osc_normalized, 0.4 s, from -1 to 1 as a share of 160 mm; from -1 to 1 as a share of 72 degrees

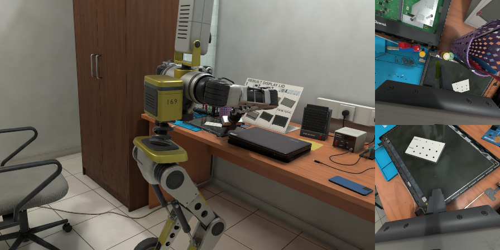R 427 200 772, 13 63 -77, 98 -21 -1, 0. L 511 506 865, 15 -4 -99, 29 -95 8, 10. Base. Camera -632 -1185 1320, 48 83 -29, 87 -49 4

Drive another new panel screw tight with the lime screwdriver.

[0.000, 0.000, 0.000, 0.000, 0.000, 0.000, 1.00, 0.002, 0.002, 0.016, 0.000, 0.004, -0.023, 1.00, 0.000, 0.000, 0.000]
